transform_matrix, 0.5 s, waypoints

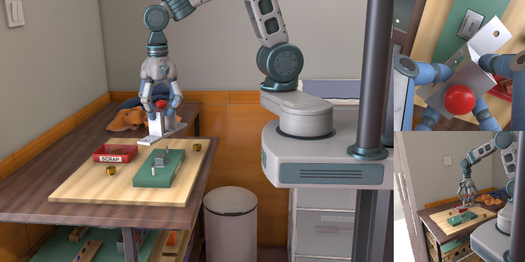R 463 -53 176, 0 0 -100, 92 -39 0, 37, tips 0 -28 155, 45 0 157, 0 28 156, -47 0 157. Base. Camera 194 1112 502, 14 -94 -31, -99 -13 -4
matrix: 0.386 0.923 0.004 0.463 0.923 -0.386 0.000 -0.053 0.001 0.004 -1.000 0.176; gripper: 0.037; thumb: 0.000 -0.028 0.155; index: 0.045 0.000 0.157; middle: 0.000 0.028 0.156; ring: -0.047 0.000 0.157
base: 0.000 0.000 0.000

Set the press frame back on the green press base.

matrix: 0.036 0.999 -0.003 0.462 0.999 -0.036 0.002 0.012 0.002 -0.003 -1.000 0.158; gripper: 0.022; thumb: 0.000 -0.007 0.145; index: 0.000 0.000 0.136; middle: -0.001 -0.008 0.134; ring: -0.002 0.000 0.136
